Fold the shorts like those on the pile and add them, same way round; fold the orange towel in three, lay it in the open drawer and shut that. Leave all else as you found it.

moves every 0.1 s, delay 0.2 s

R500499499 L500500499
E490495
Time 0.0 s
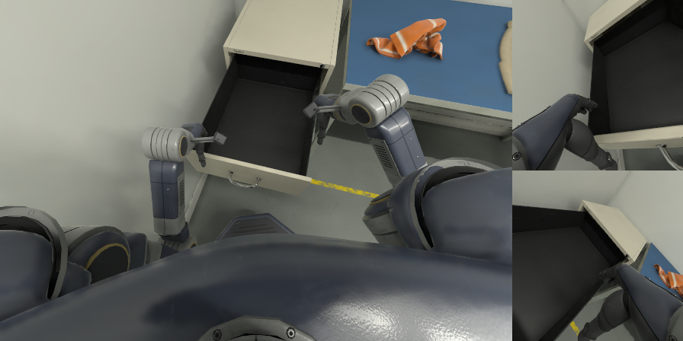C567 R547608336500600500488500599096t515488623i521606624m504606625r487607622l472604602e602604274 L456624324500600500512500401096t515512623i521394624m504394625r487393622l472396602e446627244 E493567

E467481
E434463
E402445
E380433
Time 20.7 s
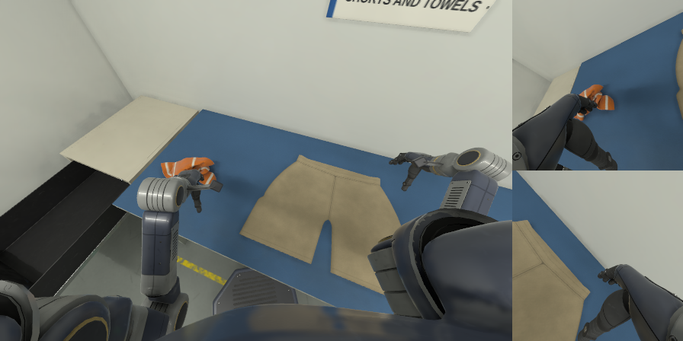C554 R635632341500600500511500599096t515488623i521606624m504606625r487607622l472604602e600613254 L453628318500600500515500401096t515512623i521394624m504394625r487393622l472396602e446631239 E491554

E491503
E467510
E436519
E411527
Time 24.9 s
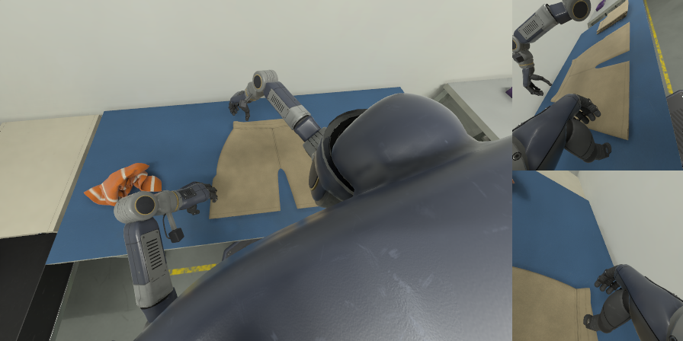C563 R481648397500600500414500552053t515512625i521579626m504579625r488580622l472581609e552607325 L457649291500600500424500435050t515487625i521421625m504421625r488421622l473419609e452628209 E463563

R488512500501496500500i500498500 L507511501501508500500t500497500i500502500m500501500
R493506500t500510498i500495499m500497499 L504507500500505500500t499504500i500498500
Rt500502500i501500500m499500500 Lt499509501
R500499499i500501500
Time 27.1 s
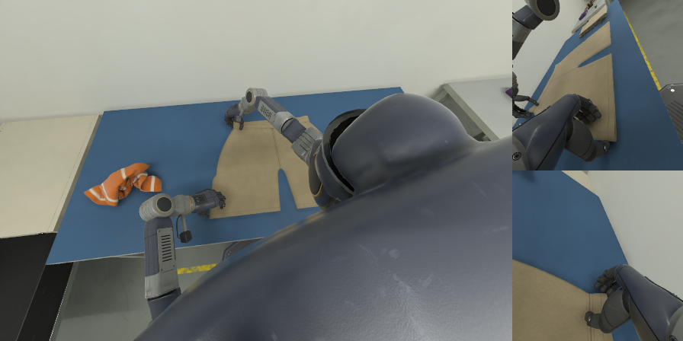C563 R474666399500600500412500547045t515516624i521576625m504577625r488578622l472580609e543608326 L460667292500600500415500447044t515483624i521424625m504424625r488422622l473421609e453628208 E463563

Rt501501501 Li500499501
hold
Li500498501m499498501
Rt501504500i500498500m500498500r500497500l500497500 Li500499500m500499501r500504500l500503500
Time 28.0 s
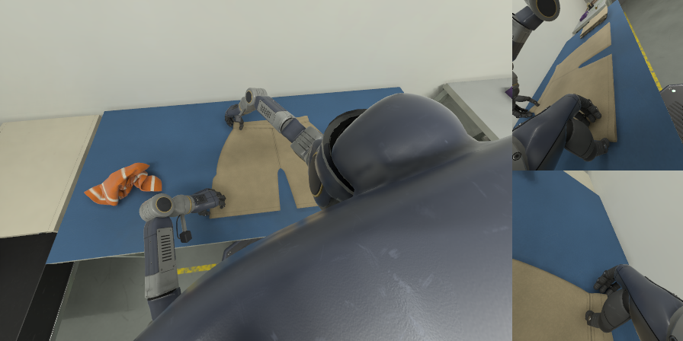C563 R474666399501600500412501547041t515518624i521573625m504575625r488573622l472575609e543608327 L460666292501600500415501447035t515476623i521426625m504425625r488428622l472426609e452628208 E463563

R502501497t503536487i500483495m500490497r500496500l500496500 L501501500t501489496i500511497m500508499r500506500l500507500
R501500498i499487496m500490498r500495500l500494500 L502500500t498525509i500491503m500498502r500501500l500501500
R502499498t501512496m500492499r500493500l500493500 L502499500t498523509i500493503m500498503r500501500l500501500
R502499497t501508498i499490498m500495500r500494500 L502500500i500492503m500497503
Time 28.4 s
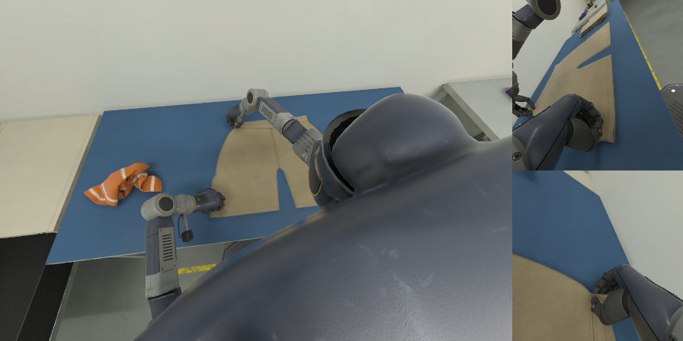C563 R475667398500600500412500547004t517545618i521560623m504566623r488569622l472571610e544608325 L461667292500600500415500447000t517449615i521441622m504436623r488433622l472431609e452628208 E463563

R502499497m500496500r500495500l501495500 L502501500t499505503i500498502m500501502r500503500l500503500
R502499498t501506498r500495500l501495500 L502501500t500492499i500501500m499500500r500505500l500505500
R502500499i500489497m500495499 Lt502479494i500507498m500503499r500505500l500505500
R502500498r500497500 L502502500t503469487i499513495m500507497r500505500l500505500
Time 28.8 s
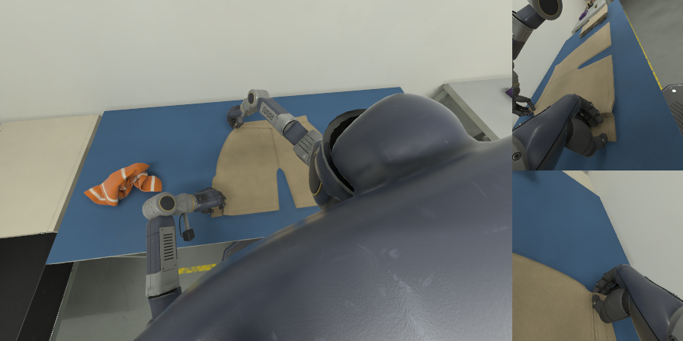C563 R476667397500600500412500547000t516546619i520561624m504561623r488562622l472564610e544609325 L461666293500600500415500447019t515471624i521436625m504436625r488434622l472432609e452628209 E463563

R503500498t501511496i500487496m500495499r500498500l500498500 L503501500t503472487i499514495m501507497
R503500498t502518492i500483494m501493498r500498500 Lt503481490i499512496m500507498
R502500498t502519490i500482493m501492497r500498500l500498500 L502500500t503483491i500513495r500502500l500502500
R502500497t502521489i499480492m501491496r500498500l500498500 L502500500t503483491i500514495m500506499r500502500
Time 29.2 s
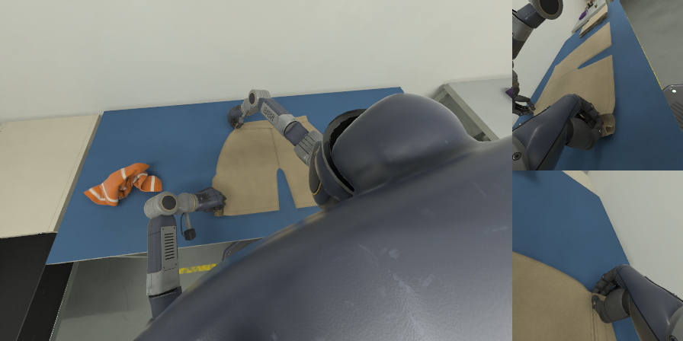C563 R477667397500600500412500547000t517545619i520560625m504559624r488558622l473559610e545609324 L462667293500600500415500447000t516450618i520442623m504441623r488440622l472438609e452628209 E463563

R502500497r500498500 L502500500t504482490i500515494m501506498r500503500l500503500
R502500498t502521489i498479492 L502500500t504482490i499516494m501506498r500503500
R502501498t502521488m500491496r500498500l500499500 L502501500t504481490m500507498r500503500l501503500
Rt502522488i499478491l500498500 Lt503481489
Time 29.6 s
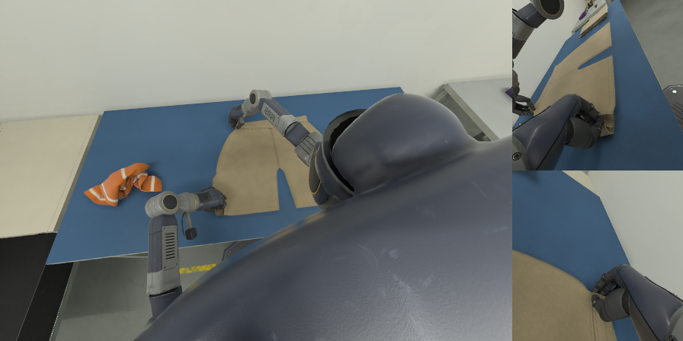C563 R478667397500600500412500547000t517547619i521560625m505558624r488556622l473557610e546610323 L463667294500600500415500447000t516448618i521442624m504443623r488442622l472440609e452628209 E463563

Li498517493m500507497r500502500
R501501499m500491497r500499500 Lt504480488m501507497l500502500
Ri502477491 Li499518493
Rm501491496 Lr500501500
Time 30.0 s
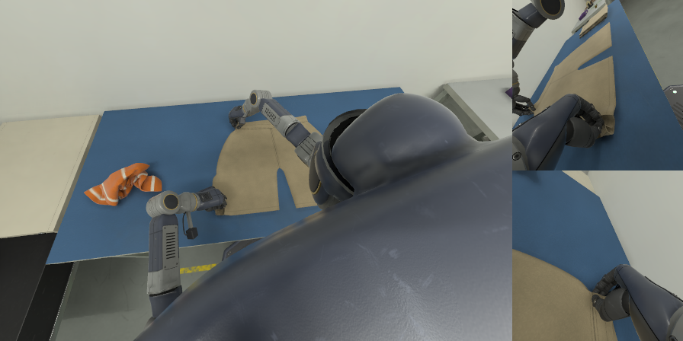C563 R478667397500600500412500547000t516547620i518561625m504558624r488554622l473555610e546610323 L464667294500600500415500447000t515448619i521443624m504444624r488445622l473443609e452628209 E463563

Rt504523488m501491496r500499500l500499500 Lm500507497
Lt504479488
Rm500490496 Li499518492r500501500
Ri503476490r500499500 Lm501508496l500501500
Rl500499500 Lt504478487i500519492
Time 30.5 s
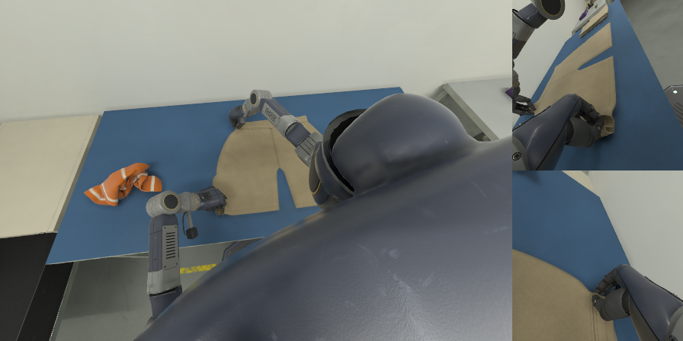C563 R478666397500600500412500547000t516547620i517561626m504557625r488553622l473554610e546610323 L464667294500600500415500447000t515448619i520443625m504444624r488446622l472445609e452628209 E463563

Rt504524486r500499500
Rm502490495
hold
L500501499
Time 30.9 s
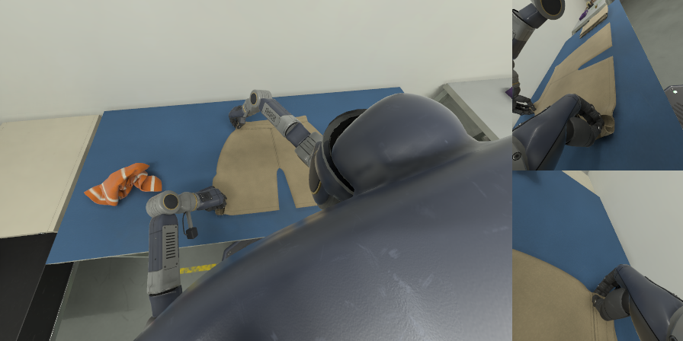C563 R478666397500600500412500547000t515547620i515561626m503556625r488552622l472553610e546610323 L463667294500600500415500447000t516448619i522443625m505444624r488447622l472446609e452628209 E463563

R501499499 L501497499
R501495499e503497503 L502491498
R501491499 L504484499r500501500
R501487499500499500500 L506480499t504479487
R502485499 L507478499
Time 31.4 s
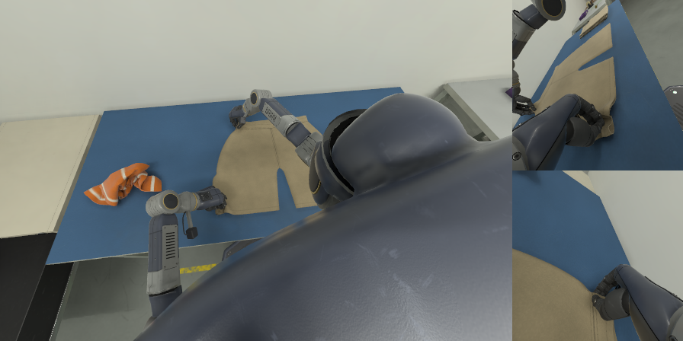C563 R479666396500600500412500547000t516547620i516561626m504557625r488552622l472553610e547610323 L464665294500600500415500447000t515448619i522444625m505444624r488447622l472446609e452628209 E463563

R503484500500499500500 L508477499
R503485500501498500500 L509476499500501500500
R503485499502497500500 L510475500500502500500
R505484499503497500500 L511475500500503499500
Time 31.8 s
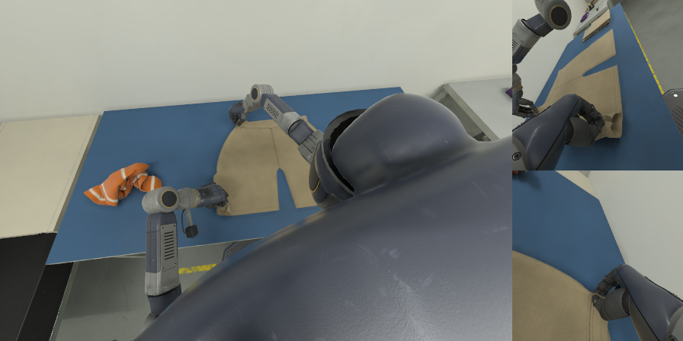C563 R479660397500600500411500545000t516547620i516561626m504557625r488551622l472553610e548609324 L467656294500600500415500447000t515448619i522444625m505444624r488448622l472446609e450628211 E463563

R506484499503497500500 L512476500500503499500
R505485499502497500500 L513477500500502500500
R505486499502497501500 L513477501500502500500
R506487499503497501500 L513479500500502500500
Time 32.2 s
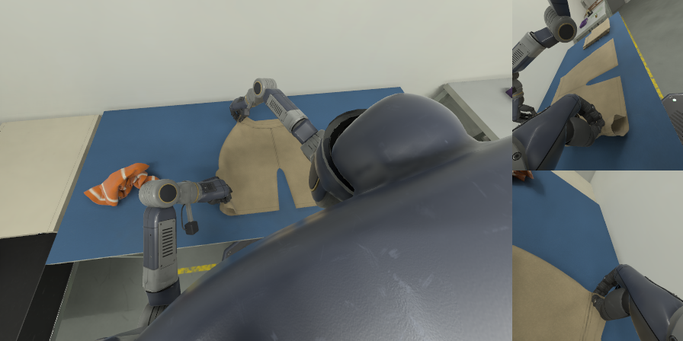C563 R481655397500600503409499542000t516547620i516561626m504557625r488551622l472553610e551608324 L471646294500600500414500450000t515448619i522444625m505444624r488448622l472446609e448628216 E463563

R506488499503497500500 L513481500500502500500
R505489499 L511484500500502500500
R505490499501498500500 L510486500500502499500
R503493499 L506491499
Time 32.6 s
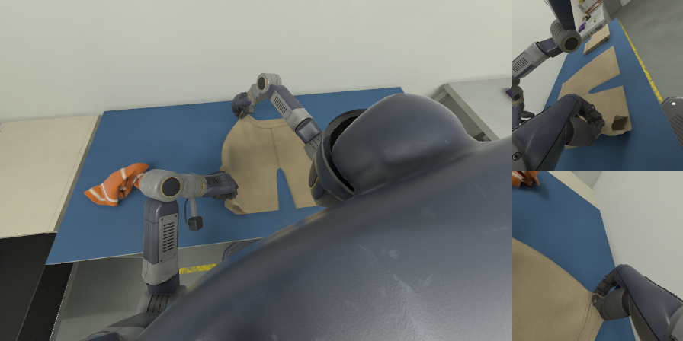C563 R484649397499600507408496538000t516547620i516561626m504557625r488551622l472553610e553608323 L477637295500600500412500452000t515448619i522444625m505444624r488448622l472446609e446627223 E463563

L502496499
hold
hold
L500500499
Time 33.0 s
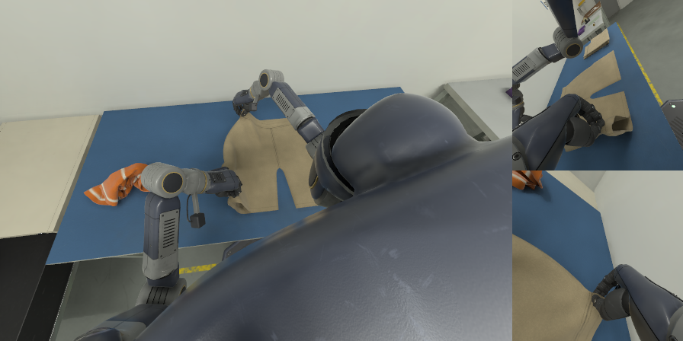C563 R485646397499600508407496536000t516547620i516561626m504557625r488551622l472553610e554608323 L480632295501600500411500454000t515448619i522444625m505444624r488448622l472446609e445626226 E463563

hold
R500499499501500500500
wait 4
B499499500
B496494502
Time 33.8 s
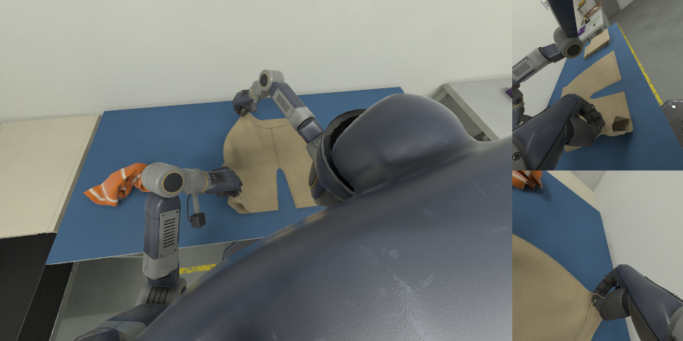C563 R485646397499600509407496536000t516547620i516561626m504557625r488551622l472553610e554608323 L480632296501600500411500454000t515448619i522444625m505444624r488448622l472446609e445626226 E463563

B491486505
B485477507
L504499499500500501500 B480469509
B476462511
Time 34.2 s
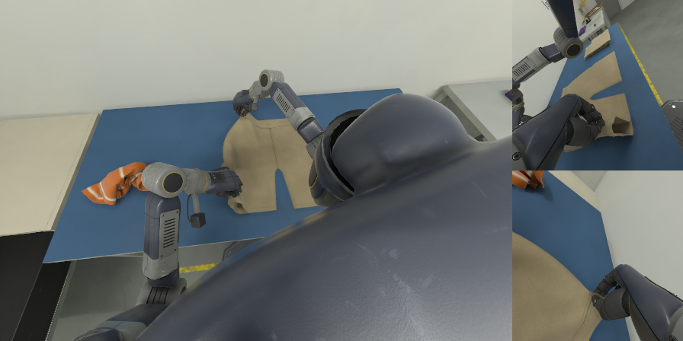C563 R486646397499600509407496536000t516547620i516561626m504557625r488551622l472553610e554608323 L481632296501600500411501454000t515448619i522444625m505444624r488448622l472446609e445626227 E463563

B472456513
B468451515
B466447517
B465444517
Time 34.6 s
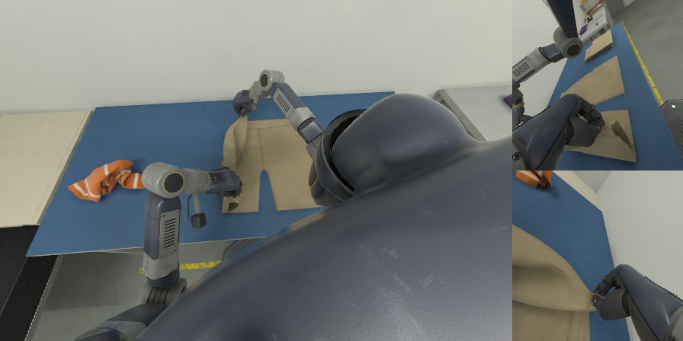C563 R486646397499600509407496536000t516547620i516561626m504557625r488551622l472553610e552608322 L481632295500600500411500454000t515448619i522444625m505444624r488448622l472446609e442626227 E463563

B464443517
B464443517
B465444517
B466447516
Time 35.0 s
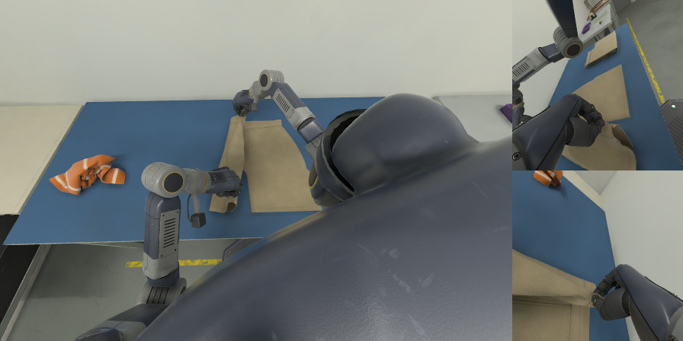C563 R485646397499600509407496536000t516547620i516561626m504556625r488552622l472553610e551608323 L480632296500600500411500454000t515448619i522444625m505444624r488448622l472446609e441626227 E463563

B468451515
B472456514
B476462512
B480469509
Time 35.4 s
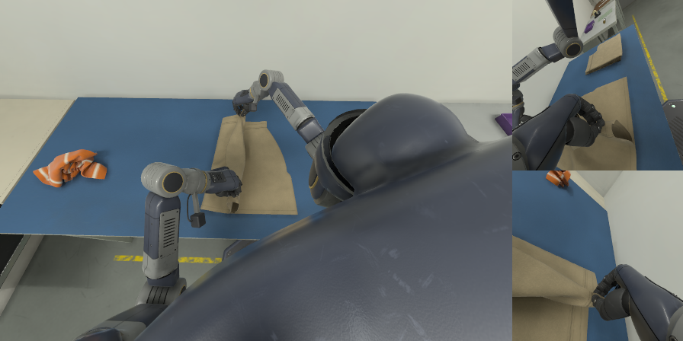C563 R485646397499600509407496536000t516547620i516561626m504556625r488552622l472553610e553608323 L480632296500600500411500454000t515448619i522444625m505444624r488448622l472446609e444626227 E463563

B484476507
B490485505
B496493502
hold
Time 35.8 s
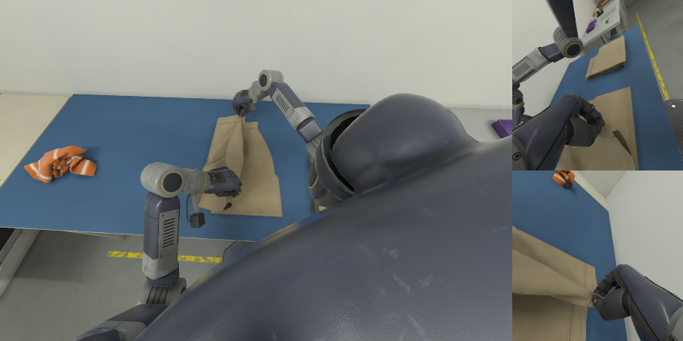C563 R484646397499600509407496536000t516547620i516561626m504556625r488552622l472553610e552608323 L480632296500600500411500454000t515448619i522444625m505444624r488448622l472446609e444626226 E463563

hold
hold
hold
hold
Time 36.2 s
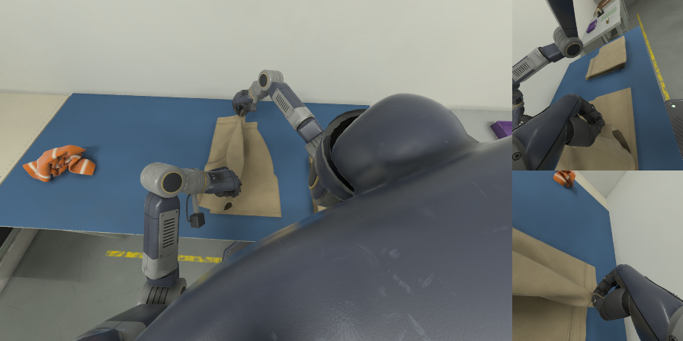C563 R485646397499600509407496535000t516547620i516561626m504556625r488552622l472553610e554608323 L480632296501600500411500454000t515448619i522444625m505444624r488448622l472446609e446626226 E463563

hold
hold
hold
hold
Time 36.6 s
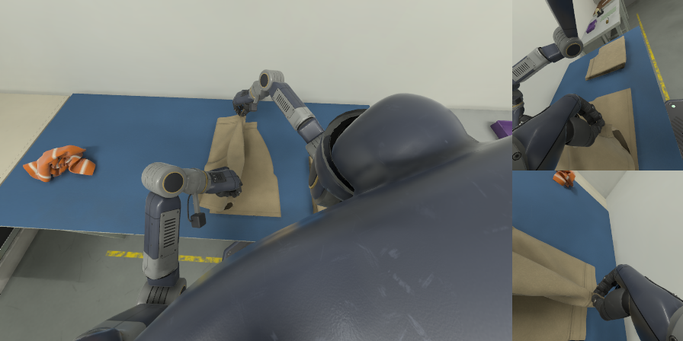C563 R485646397499600509407496536000t516547620i516561626m504556625r488552622l472553610e554608323 L480632296500600500411500454000t515448619i522444625m505444624r488448622l472446609e445626227 E463563

hold
hold
hold
hold
hold
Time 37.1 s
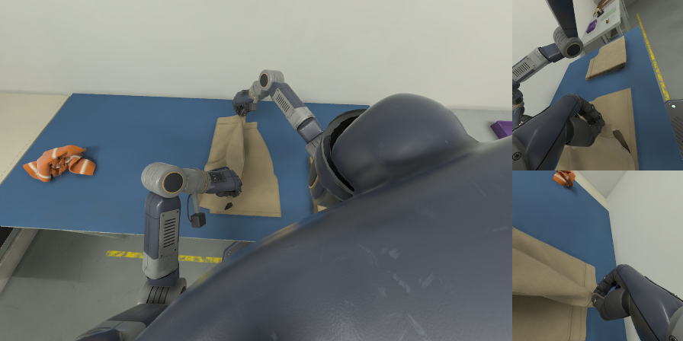C563 R485646397499600509407496536000t516547620i516561626m504556625r488552622l472553610e554608323 L480632296500600500411500454000t515448619i522444625m505444624r488448622l472446609e445626227 E463563

hold
hold
hold
hold
hold
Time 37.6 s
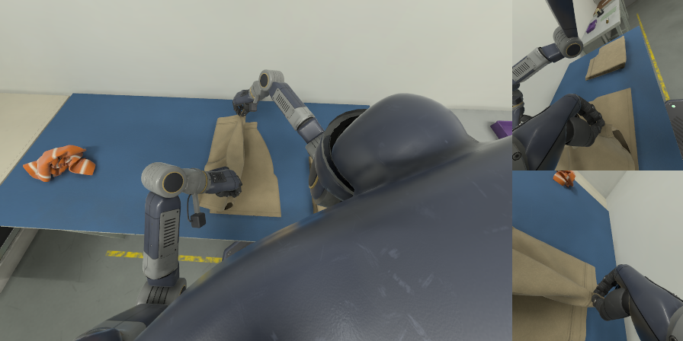C563 R485646397499600509407496536000t516547620i516561626m504556625r488552622l472553610e554608323 L480632296500600500411500454000t515448619i522444625m505444624r488448622l472446609e445626227 E463563

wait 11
R501499499 L501500498
R502500498501499503500 L508502498500501501500
R505500498502497505500 L515504499500502501500
R507501499503496507500 L520507499501503502500
R507503500503496508500t503524487 L523509498501503502500
R508505499503496509500 L524511498500503502500
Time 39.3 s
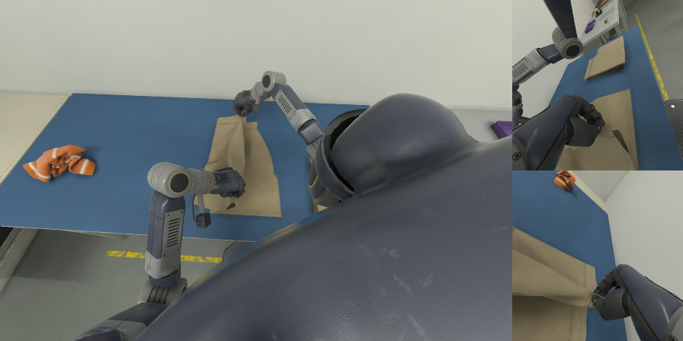C563 R486646397495599510406492533000t516547620i516561626m504556625r488552622l472553610e555609321 L484633296499600499411499455000t515448619i522444625m505444624r488448622l472446609e445626227 E463563

R509506498503495510500 L525513499500504502500
R509507499503494511500 L525515499500504502500
R509509499504494511500 L525516499501504502500
R510510499504495511500 L524518499501504503500
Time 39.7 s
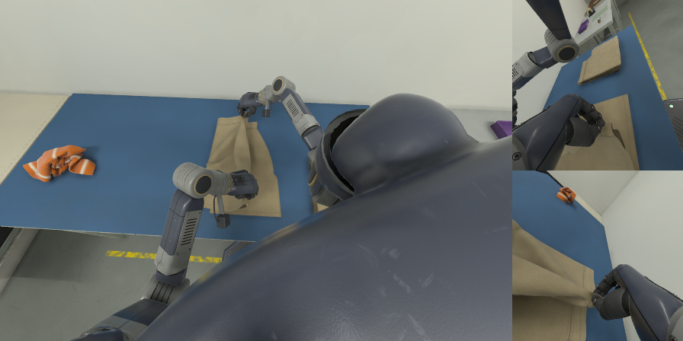C563 R489649397481597513406478526000t516548620i516561626m504557625r488552622l472553610e556612317 L494638296496600500408496460000t515448619i522444625m505444624r488448622l472446609e446626228 E463563

R510510499504495511500i504475490 L522520498500504503500
R509511500505495510500 L521521498500504502500
R509513500505495510500 L519521499501504502500
R508514499505496509500r500499500 L516521499501504502500
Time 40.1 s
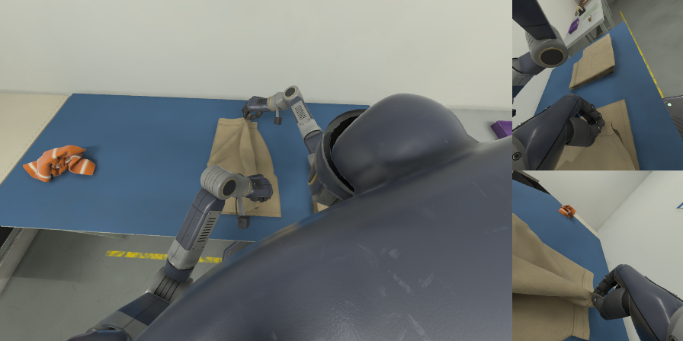C563 R493653398463592516410461517000t516548620i516561626m504557625r488552622l472553610e555614314 L504646296491600500406492466000t515448619i522444625m505444624r488448622l472446609e448626231 E463563

R507513499504496508500 L514520498500504502500
R506512499503496507500 L511518498500503502500
R505510500503497506500 L509515499500502502500
R503506499 L505509499
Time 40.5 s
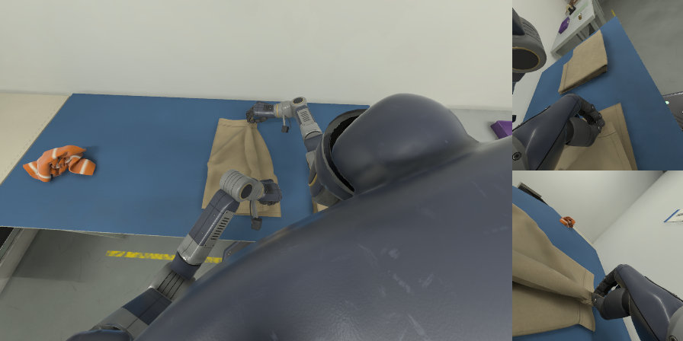C563 R496659398450584519415448508000t516548620i515561626m504557625r488551622l472553610e553614316 L511656296488599500405488472000t515448619i522444625m505444624r488448622l472446609e449625232 E463563

hold
hold
hold
hold
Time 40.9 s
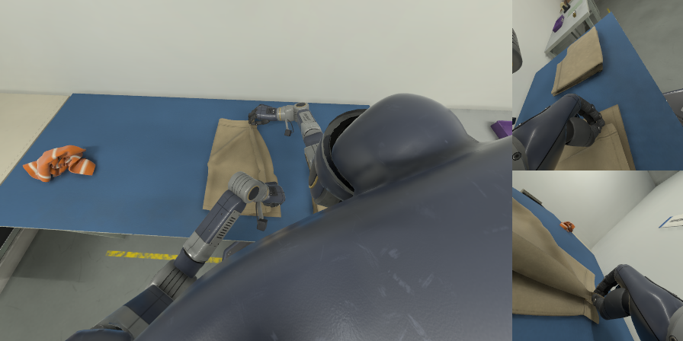C563 R497662398445581520418443504000t517548620i516561626m504557625r488551622l472553610e551612318 L514660296486599500405486474000t515448619i522444625m505444624r488448622l472446609e449625233 E463563

hold
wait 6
R500499498 L503500497
R501500497 L507501496
R502500497 L510502495
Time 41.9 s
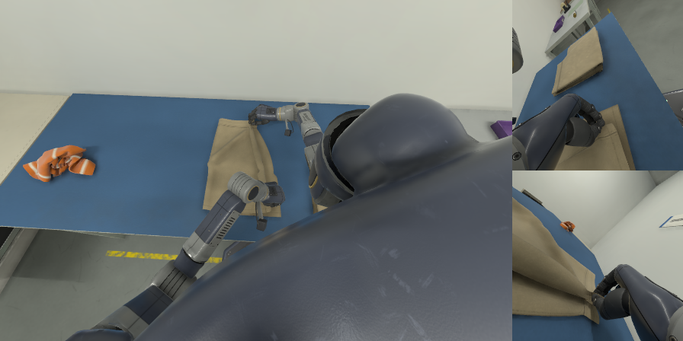C563 R497662398445581520418443505000t517548620i516561626m504557625r488551622l472553610e552612318 L514660296486599501405487473000t515448619i522444625m505444624r488448622l472446609e449625233 E463563

R502500497 L510502494
R502500497 L509502494
R502500497 L508502495
L505501496
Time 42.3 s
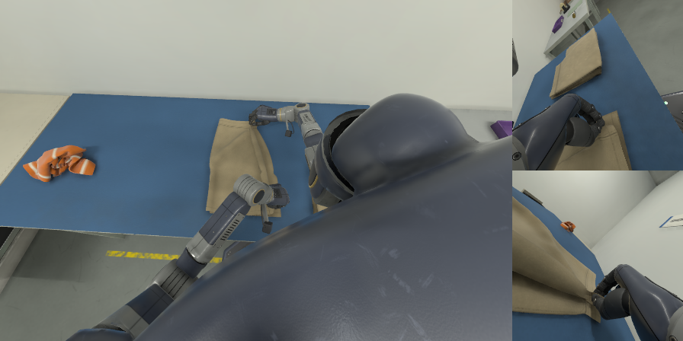C563 R498662398445581520418443505000t517548620i516561626m504557625r488551622l472553610e552612318 L518661294486599501405486473000t515448619i522444625m505444624r488448622l472446609e450625234 E463563

hold
R500499499
L500499499
hold
hold
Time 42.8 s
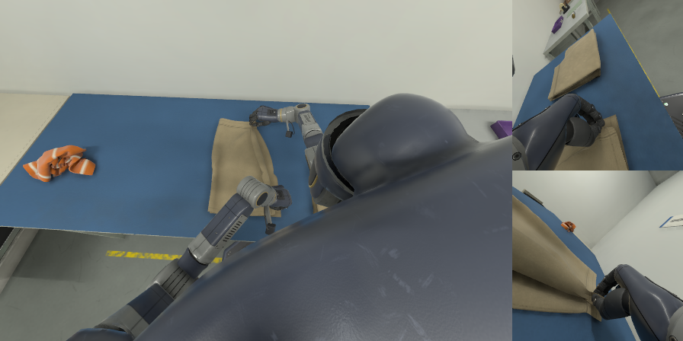C563 R498663397445581520418443505000t517548620i516561626m504557625r488551622l472553610e552613317 L520662293486599501405487473000t515448619i522444625m505444624r488448622l472446609e451625234 E463563

Rt502520489i504477491m500491495r500501499 Lt504482490i498516493m500507497r500499500
R499498499t500507498i504483495m500495498r500504500l500503500 L500498499t502496498i498509497m500504499r500497500l500498500
R498497499t498490503i503495498m500502500r500508500l500506500 L500497499t500514504i499499500m499497501r500493500l500494500
R497497498t496488504i501497499m500502501r500506500l500507500 L500497499t500516505i499498501m500498501r500495500l500495500
R497498498t495481503i501502498m500508500r500508500l500506499 L500497498t500521504i500494500m500491501r500492500l501493500
R498498499t496487502i501503500m500505500r500504500l500504500 L499497499t500511502i499496500m500496500r500497500l500496500
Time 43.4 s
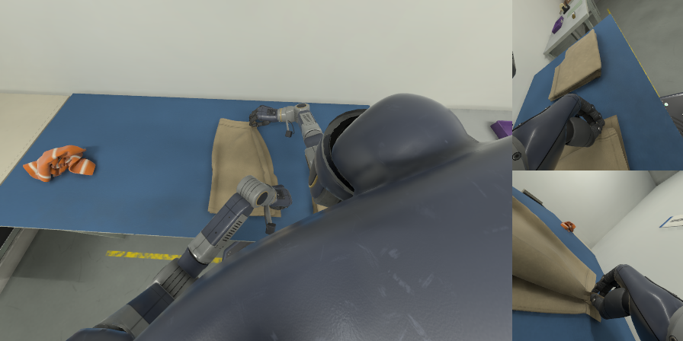C563 R498662398445581520418443505000t519546621i520561627m504556625r488554622l472556610e552613318 L520661293486599501405487473000t515450620i522444625m504445624r488445622l472444609e451625234 E463563

R498497499t499490500i500507500m500508500r500508500l500508500 L499497499t500509500i499492500m500493500r500493500l500493500
R498497499t500499500i500502500m500502500r500503500l500504500 L500497499t500502500i500497500m500498500r500498500l500497500
R498498498t501496500i500506500m500506500r500507500l500508500 L500497499t500506500i500493500m500493500r500493500l500492500
R497497498t501500500i500502500m500501500r500502500l500502500 L500497499t500502500i500498500m500498500r500498500l500498500
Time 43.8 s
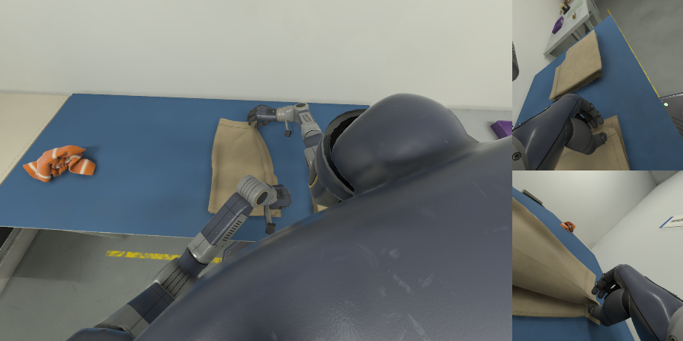C563 R497662398445581520418443504019t514528625i521562625m504563625r488562622l472563609e552613317 L520660293486599501405487473015t515469624i521438625m504438625r488438622l473437609e450625234 E463563

Rt500494500i500507500m500507500r500507500l500508500 L500497499t500507500i500493500m500493500r500492500l500492500
R498497499t500499500i500502500m500502500r500502500l500502500 Lt500502500i500498500m500498500r500498500l500499500
R504494498500501500500t500495500i500506500m500506500r500506500l500506500 L501494498t500506500i500495500m500495500r500494500l500494500
R514490497499502498500t500499500i500501500m500501500r500501500l500501500 L502489498t500501500i500499500m500499500r500499500l500499500
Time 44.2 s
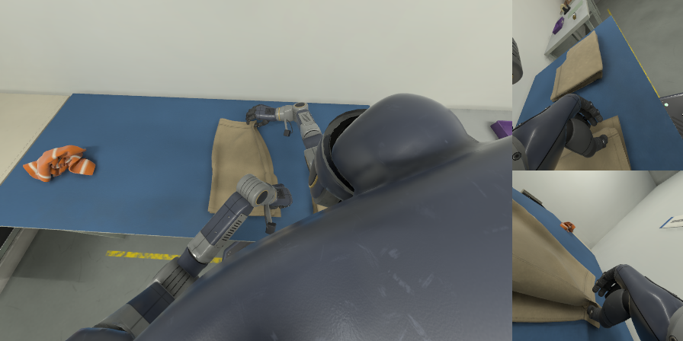C563 R496661397445581520418443505025t515527624i521566625m504567625r488567622l472569609e551613317 L520659293486599501405487473024t515473624i521433625m504433625r488433622l472431610e451624235 E463563

R522486496498503496500t500495500i500505500m500505500r500505500l500505500 L503484498t500505500i500496500m500496500r500495500l500495500
R524483496498503496500t500499500i500501500m501500500r500500499l500501500e516501489 L503481498t500501500i500499500m500499500r500499500l500499500
R520481495497504495500t500495500i500504500m500504500r500504500l500504500 L502479499500500499500t500504500i500496500m500496500r500496500l500496500
R515479495495506493500t500499500i500501500m500501500r500501500l500501500 L500479499500498498500t500501500i500499500m500499500r500500499l500499500
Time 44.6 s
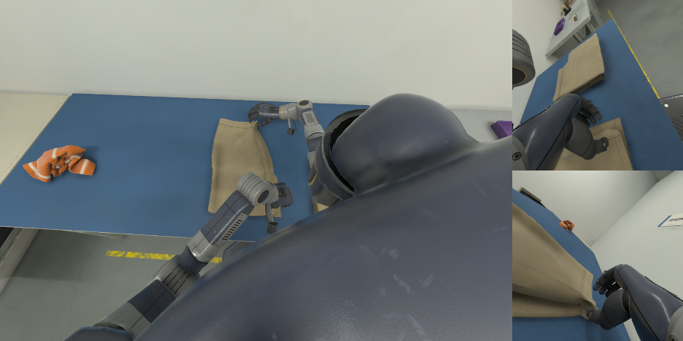C563 R501658397448583520416446508034t515523624i521572625m504572625r488572622l472574609e555614314 L521655293486599501405487473033t515477624i521429625m504429625r488428622l472426610e451624236 E463563

R510478494494507491500t500496500i500503500m500503500r500504500l500503500 L498478499500496497500t500504500i500497500m500497500r500497500l500497500
R508477493494507490500t500499500i500501500m500501500r500501500l500501500 L496478499500494496500t501501500i500499500m500499500r500499500l500500499
R506477492494507490500t500497500i500502500m500502500r500502500l500502500 L494479498500493496500t501503500i500498500m500497500r500497500l500497499
R505478491494507491500t500499500m500501500 L492480498501493496500t500501500m500499500r500499500l500499500
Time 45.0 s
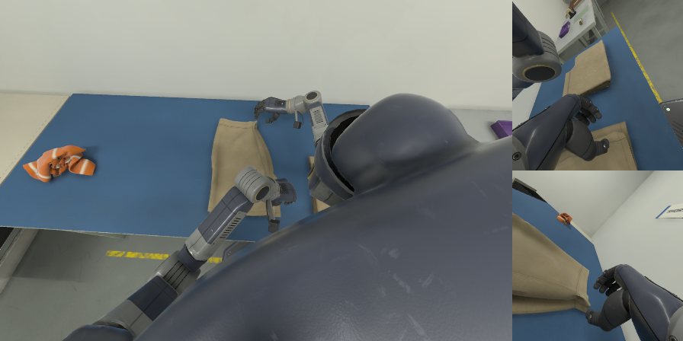C563 R509649395458589518412455518041t515519624i521575625m504575625r488575622l472577609e560616308 L521646293489599500405489471039t514480624i521426625m504426625r488425621l472423610e451623239 E463563

R504480491494507492500t500498500i500502500m500502500r500502500l500502500 L492482498501493496500t500502500i500498500m500498500r500498500l500497500
R502481491495506492500i500501500m500501500r500501500l500501500 L491484498500494496500t500501500i500499500l500499500
R501483492495505493500i500501500m500501500r500501500l500501500 L490487498500495496500t500502500i500499500l500499500
R499485492496504494500e507495504 L491489498500495497500t500501500i500499500
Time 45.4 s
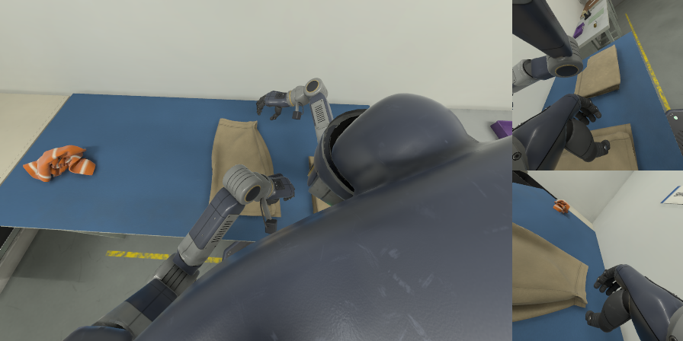C563 R512641392472595515410468530044t514517624i521576625m504576625r488577622l472579609e563616306 L519638293494600501408495462043t515482624i521424625m504424625r488423622l472421609e450624237 E463563

R499490494497503495500 L494492498500497498500
hold
R500499498500500500500
R500499499
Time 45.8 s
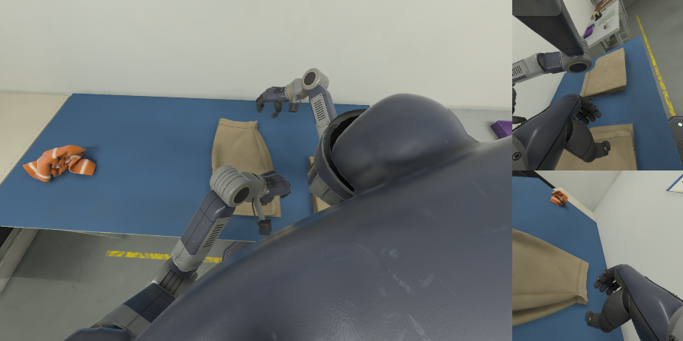C563 R512635389483598510410481539046t514516624i521577625m504577625r488578621l472580609e565614307 L515632293500600500411500455046t515484624i521423625m504423625r488422622l472420609e450624235 E463563

hold
hold
B500500499
B498503493
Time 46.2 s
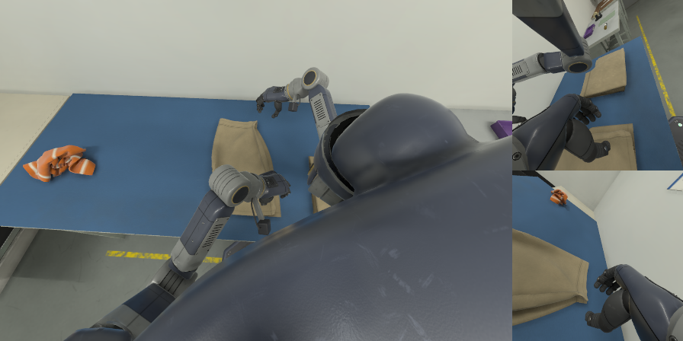C563 R512635389483598509410481539046t514516624i521577625m504577625r488578621l472580609e565614307 L515632292500600500411500455046t515484624i521422625m504423625r488422622l472420609e450624235 E463563

B495507482
B492511469
B489515458
B487519448
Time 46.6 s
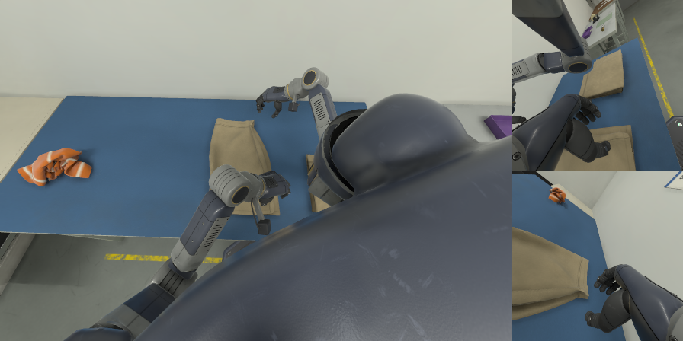C563 R512635389483598509410481539046t514516624i521577625m504578625r488578621l472580609e564614308 L515632292500600500411500455046t515484624i521422625m504423625r488422622l472420609e450624234 E463563

B485522439
B483524432
B482526428
B482527425
